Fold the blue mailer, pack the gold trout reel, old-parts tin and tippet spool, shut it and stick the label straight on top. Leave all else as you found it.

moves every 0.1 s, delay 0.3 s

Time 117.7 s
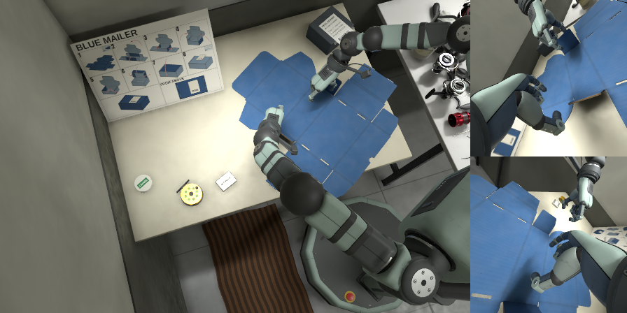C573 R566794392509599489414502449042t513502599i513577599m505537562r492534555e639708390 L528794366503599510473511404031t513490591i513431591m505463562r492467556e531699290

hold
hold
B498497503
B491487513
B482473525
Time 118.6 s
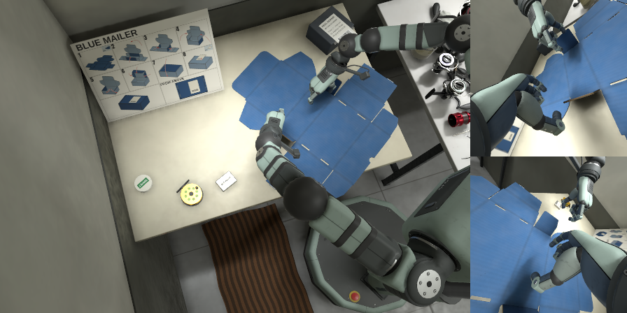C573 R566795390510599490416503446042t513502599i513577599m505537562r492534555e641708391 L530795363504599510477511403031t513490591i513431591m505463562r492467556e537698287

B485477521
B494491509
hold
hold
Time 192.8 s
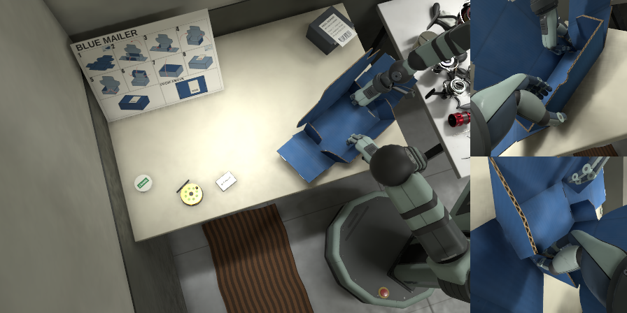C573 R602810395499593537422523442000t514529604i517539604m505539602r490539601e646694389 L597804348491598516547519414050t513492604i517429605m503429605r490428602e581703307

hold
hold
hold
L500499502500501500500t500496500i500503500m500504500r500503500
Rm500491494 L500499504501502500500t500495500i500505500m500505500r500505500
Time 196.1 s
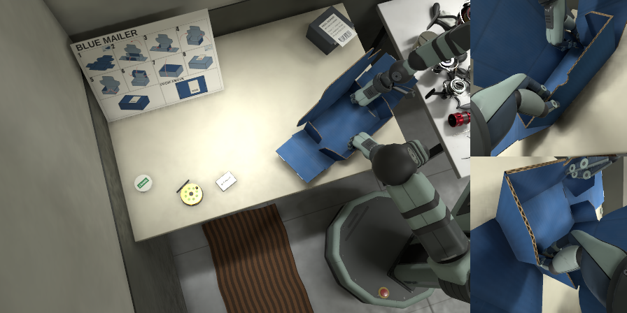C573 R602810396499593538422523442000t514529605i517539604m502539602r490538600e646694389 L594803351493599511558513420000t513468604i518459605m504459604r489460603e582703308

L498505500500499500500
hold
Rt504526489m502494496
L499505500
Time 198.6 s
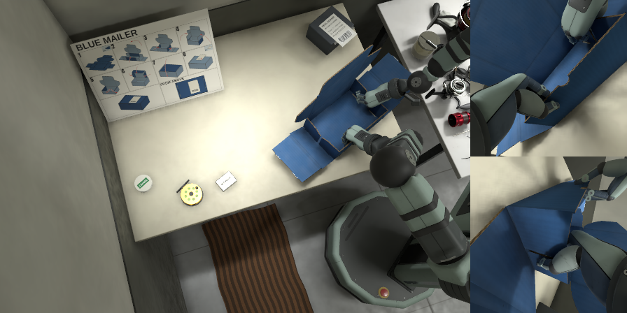C573 R604809397467579551420505440000t514529605i517539604m504539602r490540601e657703398 L591803355497600504564505424000t513469604i517460605m504459605r490460603e580702306

Lm499509494
Lr504514492
hold
R500500498502500502500 Lm500507496r504513492
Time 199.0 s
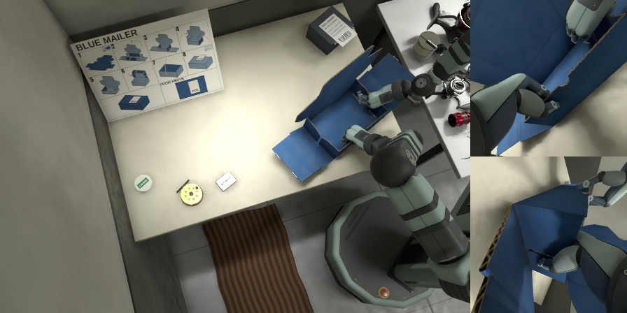C573 R604809397459574553421500438000t514529605i517539604m504539602r490540601e659708401 L591803356497600504564505424000t513469604i517460605m505459604r488459603e580702306

R501500498503500503500
R501500499
Lm501505498
hold
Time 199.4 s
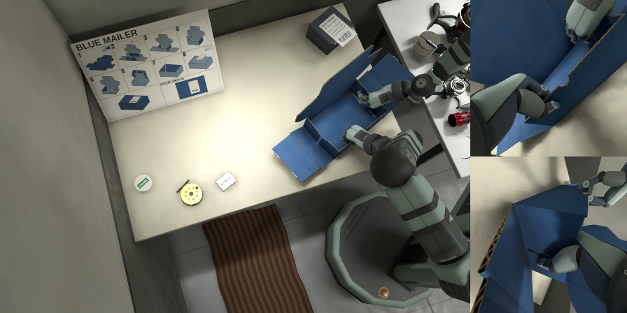C573 R604809397458573554421500438000t514529605i517539604m504539602r490540601e660709401 L591803356497600504564505424000t513469604i517460605m503459604r489459603e580702306

Lr504514491
R500499499501500501500i499486493r501495497 Lm501507496
R500499499502500502500
R501500498503500502500 Lr502512492
hold
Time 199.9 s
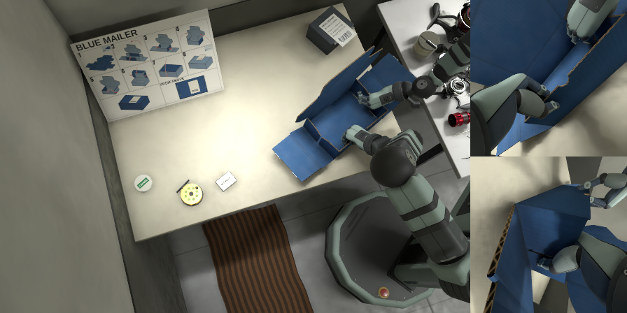C573 R604809397457572555421500438000t514529605i517539604m504539602r490540601e660710401 L591803356497600504564505423000t513469604i517460605m503459605r489459603e580702306

hold
R500499499502501503500 Lt506468482i498517491m500506496r500508495
R500498499503501504500t505523491i499488494 Lt502486495i499507497m500503499r500504498
R500498499502501503500t505521492i499489495 Lt500501500i499500500m501500500r501500500
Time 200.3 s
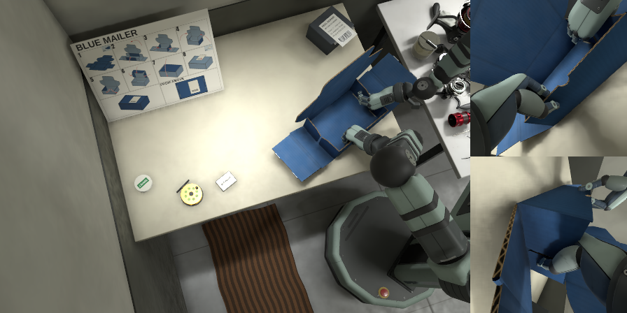C573 R604809397456570557421500438000t514529605i517539604m504539602r490540601e660711401 L591803356497600504564505424000t513469604i517460605m504459604r491459602e580702306

Rt504520492i499490495m500491494r501496498 Li500499500m501500500r501500500
Rt504520492m500492494 L499504499m500499500r500499500
Rt503520493i498491496m500493495 Lt500499500i501499500m500498500r500499500
Ri498493497m500494496r500497498 Lt500501500i500497500m500497500r500497500
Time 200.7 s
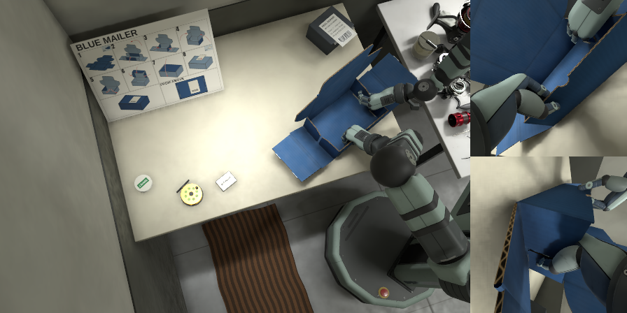C573 R604809397454567559421499439000t514528605i518538604m504539602r490540601e661713402 L591803356497600504565505424000t512471604i517459605m504459605r491458602e580702306

Ri499494497 Lt500504500i500492500m500492500r501493500
Rt504520493i500495498 Lt500509499i500487500m500488500r500491500
Lt500510500i500486500m500487500r499490500
Ri499492497m500494496 L500499499t500511501i500486501m500487501r499489500
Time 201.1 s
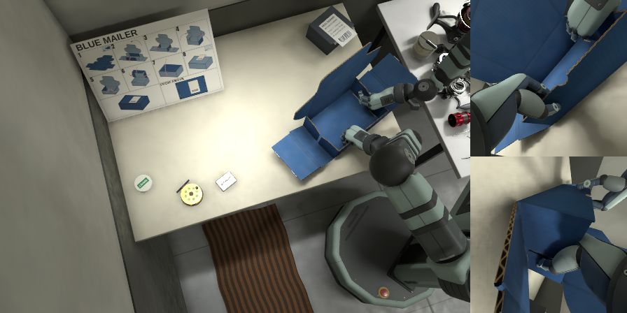C573 R604809397454567559421499439000t514528605i516538604m504538601r490539600e661713402 L590804356497600504565505424003t512473604i517457605m504456605r491456602e580703307

Lt500507501i500490501m500491501r499491500
Lt500503500r499491500
Rt503518493i501494497 Lt500499500i500498500
Lm500499500
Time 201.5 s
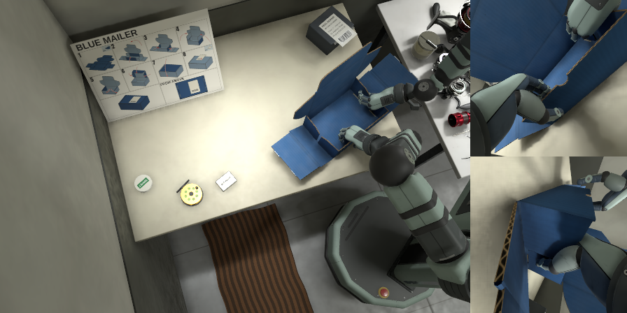C573 R604809397454567559421499439000t514528605i516539604m505539602r490539600e661713402 L590804356497600504565505424031t512484604i517440605m503440605r490443602e580703307

hold
Rt503518494i498492497 L501488498
L501467498
L498458498501503500500
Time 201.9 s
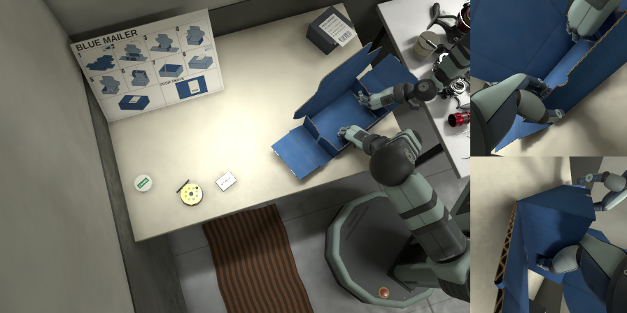C573 R604809397454567559421499439000t514528605i518539604m505539602r490539600e661713402 L590804356497600504565505424035t512485605i518437606m503437605r489436602e580703307

Ri501494498 L493465497502507501500
L487477496502512501500
L483486496503516501500
L482489495504518502500
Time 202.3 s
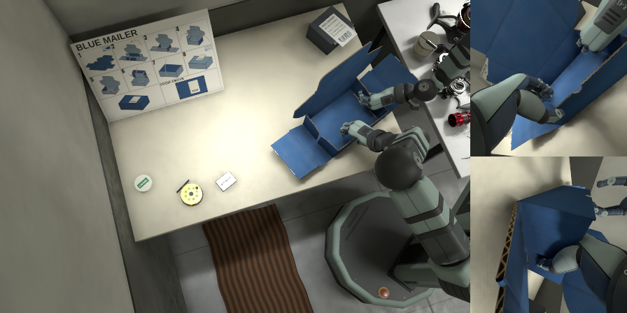C573 R604809397454567559421499439000t514528605i515539604m505539602r490539600e661713402 L590791356496600505562506422035t512484605i518437606m503437605r489436602e580694303

L482490495504518502500e470502460
L481490495504518502500
L481492494504518501500
L480493493505518502500
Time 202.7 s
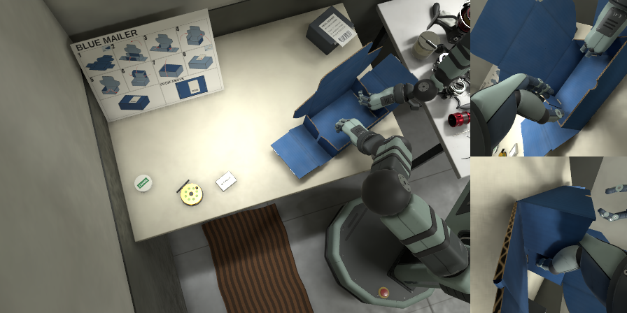C573 R604809397454567559421499439000t514528605i516539604m505539602r490539600e661713402 L582785354496599510542511410035t512484605i517437606m503437605r489436602e570689289

L479495491506517502500
L476497488508517503500
L474499486509517503500
L474501485509516503500
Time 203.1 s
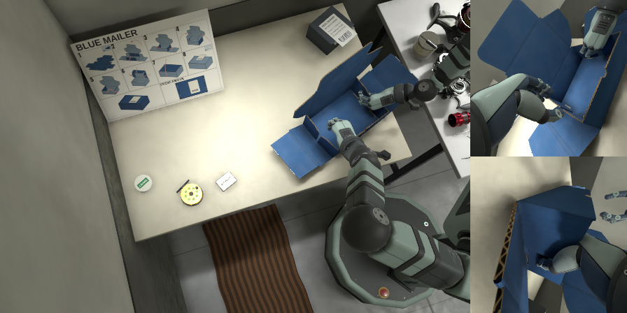C573 R604809397454567559421499439000t514528605i516539604m505539602r490539600e661713402 L574782353497598518518518403035t512484605i517437606m503437605r489436602e559691272

L474502485510516503500
L474503485510516503500
L473503485509516502500
L473503484509515502500
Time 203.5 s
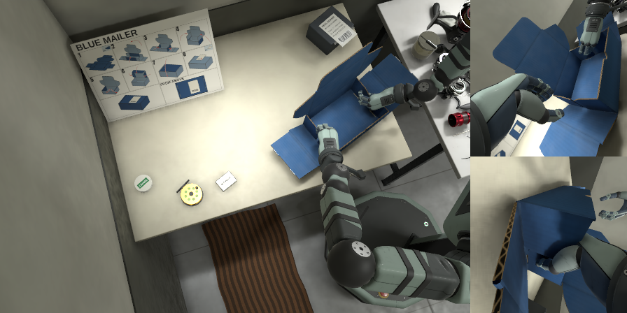C573 R604809397454567559421499439000t514528605i516539604m505539602r490539600e661713402 L563781348499595531493531405035t512484605i517437606m503437605r489436602e553698256

L474502484509515503500
L475504485510515502500
L476508487510516501500
Rt502518494r501496498 L478514487510515500500
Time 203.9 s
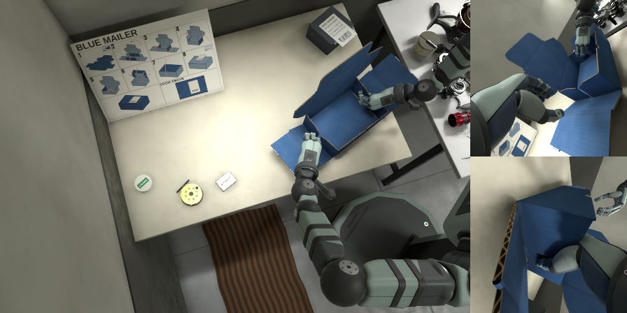C573 R604809397454567559421499439000t515528605i516539604m505539602r490539600e661713402 L551783342504590544471543415035t512484605i517437606m503437605r489436602e550706247

L480521488511514499500
L482524488511513497500
L485524490510512497500
L488522492509511498500
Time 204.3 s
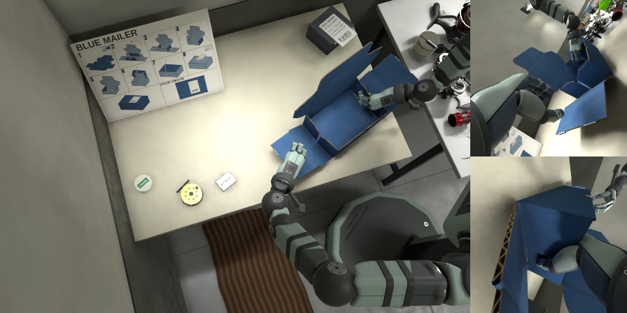C573 R604809397454567559421499439000t514528605i516539604m505539602r490538600e661713402 L541787337515582555453555431035t512484605i517437606m503437605r489436602e549717246

L497519496507507498500
L506515502504503497500
L512509509503501498500
L515507511502500498500
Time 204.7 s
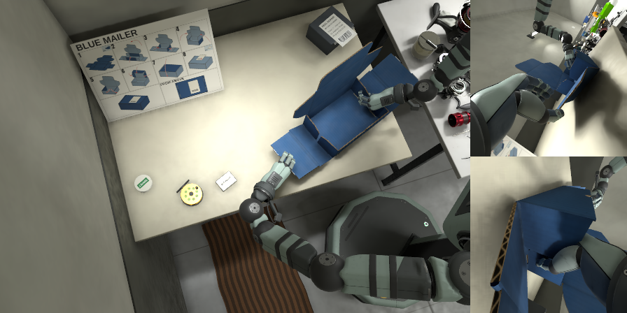C573 R604809397454567559421499439000t514528605i516539604m505539602r490538600e661713402 L535797334528572563445566449035t512484605i517437606m503437605r489436602e552744253

L511503508
hold
hold
hold
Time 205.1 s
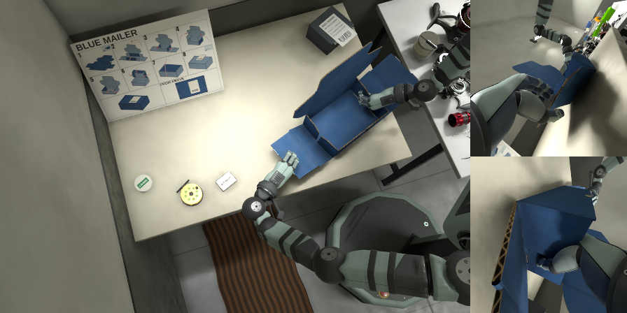C573 R604809397454567559421499439000t514528605i516539604m505539602r490538600e661713402 L539801337532569565446570453035t512484605i517437606m503437605r489436602e556753257

hold
hold
L502499500
hold
Rt502518493i501495498m499495497
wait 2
Rm500496498 L501498501500501500500t500496500i500505500m500504500r500504500
L501498502t500494500i500506500m500505500r500506500
